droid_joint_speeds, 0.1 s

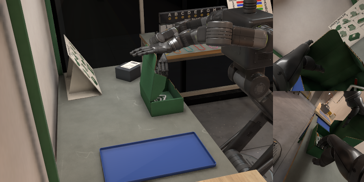R joints 53 60 -60 109 109 -53 -52, 398 -149 936, 4 26 -97, 11 96 26, 50, tips 15 14 125, 21 79 125, 4 79 125, -12 80 122, -27 82 109. L joints 110 22 -110 116 32 -77 105, 520 5 1081, 49 -5 -87, -86 9 -49, 96, tips 12 -12 127, 22 -142 97, 4 -152 103, -17 -142 101, -32 -124 85. Torso joints 317. Base. Camera 849 1421 1646, -16 -88 -44, -98 21 -6

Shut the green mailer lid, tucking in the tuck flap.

[-0.01, 0.00, 0.00, -0.01, 0.00, 0.00, -0.01, 0.50, 0.000, 0.000, 0.000, 0.000, 0.000, 0.000, 0.000, 0.000, 0.000, 0.000, 0.000, 0.000, 0.000, 0.000, 0.000, -0.06, -0.07, -0.24, 0.00, -0.65, -0.15, 0.34, 0.00, 0.000, 0.000, 0.000, 0.025, 0.026, 0.030, 0.000, 0.000, 0.000, 0.000, 0.000, 0.000, 0.000, 0.000, 0.000, 0.003, 0.000, 0.000, 0.00]
